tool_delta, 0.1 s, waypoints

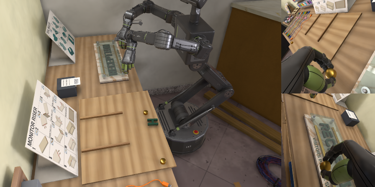R -106 871 1563, 1 100 2, -51 2 -86, 18, tips 15 31 125, 24 64 125, 7 65 126, -10 43 56, -22 41 51. L -79 871 1248, 0 100 -1, 25 1 97, 19, tips 14 -28 124, 24 -62 126, 6 -62 125, -10 -43 56, -22 -42 51. Base. Camera 984, 1 65 76, 100 -1 0

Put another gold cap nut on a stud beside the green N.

R438461505499499470485t501517495i499493498m499489496r500500500l500500500 L524531503500500455486t503483496i498512496m500505498r500500500l501501500 B500499500
